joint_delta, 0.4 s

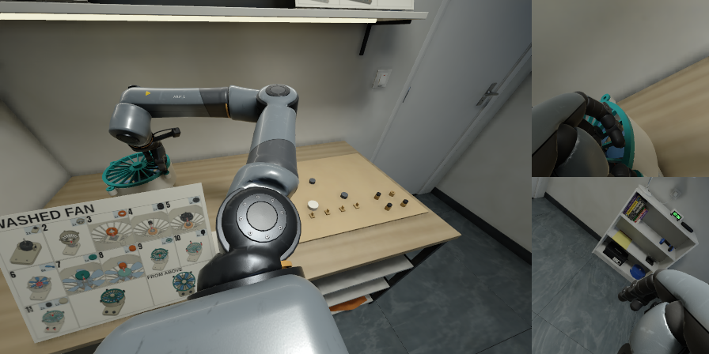R joints -67 102 84 144 84 -67 57, 435 -267 267, 0 0 -100, 100 1 0, 96, tips 17 -13 122, 29 106 123, 6 107 125, -18 107 121. L joints 84 80 101 103 -68 -72 -65, -153 655 190, 0 3 -100, 29 -96 -3, 7, tips 17 -29 107, 25 -63 109, 6 -43 70, -13 -42 61. Torso joints 587. Base. Head 76 40. Camera 71 83 552, 19 75 -64, 97 -24 0

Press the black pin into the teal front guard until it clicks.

R502504503503500495506500t500500500i500500500r500500500 L504510537495512535479501t500500501i500500500m500499503r500501504 B500500500
